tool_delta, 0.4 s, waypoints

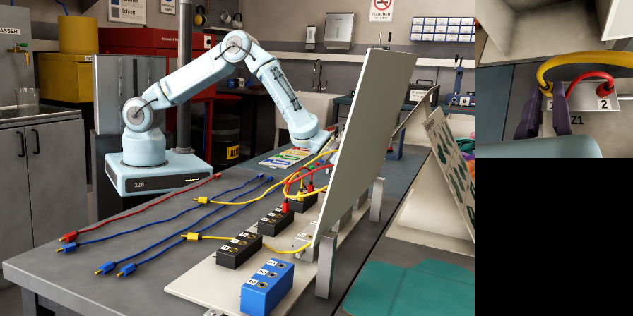R 348 306 1117, 79 52 -33, -39 0 -92, 15. Camera 393, 1 24 97, 100 -4 0

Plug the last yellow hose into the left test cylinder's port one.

R493500504500500500485
